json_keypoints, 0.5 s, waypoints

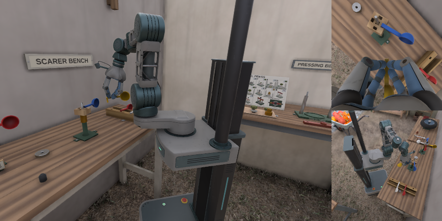R 387 -235 217, 28 0 -96, -63 -75 -18, 12, tips 0 -14 156, 14 0 156, 0 17 157, -18 0 157. Base. Camera 311 680 444, -24 -91 -33, -97 24 4
{"arm": {"points": [352.9, -234.8, 332.3, 397.0, -223.1, 220.1, 376.7, -247.4, 214.2], "thumb": [0.0, -14.1, 156.2], "index": [13.9, 0.0, 155.9], "middle": [0.0, 17.1, 157.0], "ring": [-17.9, 0.0, 156.7]}, "base": [0.0, 0.0, 0.000]}

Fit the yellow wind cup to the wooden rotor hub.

{"arm": {"points": [445.5, -161.0, 325.5, 495.4, -175.6, 216.9, 477.6, -183.2, 211.6], "thumb": [0.0, -2.4, 149.3], "index": [-6.1, -1.0, 142.9], "middle": [1.0, -2.9, 146.1], "ring": [2.1, -1.0, 145.7]}}
